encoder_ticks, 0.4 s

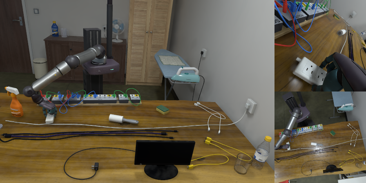R joints 54 91 -42 37 -115 -97 24, 337 -480 778, 0 0 -100, 31 95 0, 29, tips 15 15 125, 16 74 125, 6 45 62, -10 42 56, -22 42 51. Torso joints 735. Base. Camera 1751 -647 1647, -76 48 -43, 51 86 7
2664,3083,1566,2465,743,950,2323,29,15,15,125,16,74,125,6,45,62,-10,42,56,-22,42,51,735,0,0,2048

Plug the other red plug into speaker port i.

2665,3089,1566,2456,742,948,2322,14,16,37,121,17,53,121,6,45,62,-10,42,57,-21,41,52,735,0,0,2048
